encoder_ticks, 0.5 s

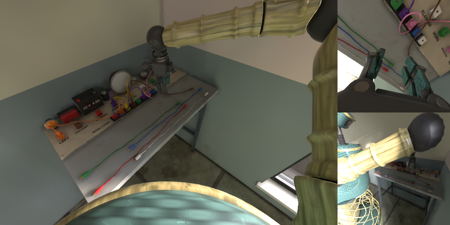R joints 118 21 68 103 -73 -76 -5, 708 47 135, 10 -6 -99, 98 -17 11, 54. Torso joints 564. Base. Camera 130 3 562, 68 2 -74, 3 -100 0
3387,2286,2820,3215,1213,1184,1990,54,564,0,0,2048

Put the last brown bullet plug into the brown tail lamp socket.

3396,2235,2748,3134,1159,1062,1786,54,563,0,0,2048
